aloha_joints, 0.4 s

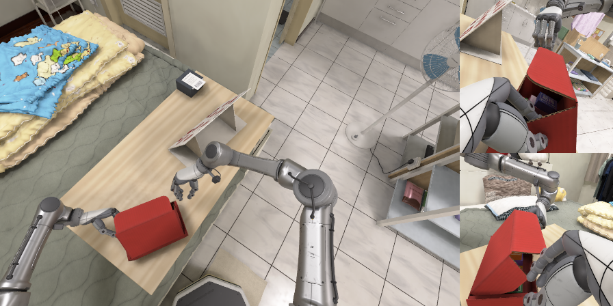R joints 85 59 -110 80 -13 49 116, 619 -154 293, -40 25 -88, 43 90 6, 16, tips 16 34 134, 25 67 136, 6 67 135, -11 66 131. L joints 66 36 -65 52 142 -88 -24, 605 115 233, -84 -27 -47, -35 93 10, 0, tips 17 -42 133, 25 -55 135, 6 -59 137, -12 -50 130. Torso joints 712. Base. Camera 397 -134 1140, 33 -28 -90, -45 -88 11
[1.149, 0.624, -1.141, 0.907, 2.472, -1.544, -0.413, 0.00, 0.017, -0.042, 0.133, 0.025, -0.055, 0.135, 0.006, -0.059, 0.137, -0.012, -0.050, 0.130, 1.476, 1.028, -1.924, 1.392, -0.222, 0.859, 2.020, 0.16, 0.016, 0.034, 0.134, 0.025, 0.067, 0.136, 0.006, 0.067, 0.135, -0.011, 0.066, 0.131, 0.712, 0.000, 0.000, 0.000]

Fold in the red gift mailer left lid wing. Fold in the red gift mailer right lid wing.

[1.149, 0.627, -1.142, 0.912, 2.469, -1.538, -0.412, 0.00, 0.015, -0.059, 0.126, 0.023, -0.049, 0.133, 0.006, -0.045, 0.128, -0.012, -0.050, 0.130, 1.755, 1.097, -2.028, 1.656, -0.583, 0.689, 1.979, 0.16, 0.016, 0.035, 0.134, 0.025, 0.067, 0.136, 0.006, 0.068, 0.135, -0.011, 0.067, 0.131, 0.711, 0.000, 0.000, 0.000]
